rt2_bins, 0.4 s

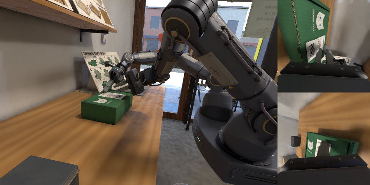R 635 -49 913, 29 70 -66, 20 -71 -67, 0. L 564 -23 937, 87 -15 -46, 47 -2 88, 12. Base. Camera 355 634 1125, 15 -95 -28, -98 -18 9

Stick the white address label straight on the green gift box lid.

0 128 128 128 128 128 128 255 136 127 110 128 128 128 227 128 128 128
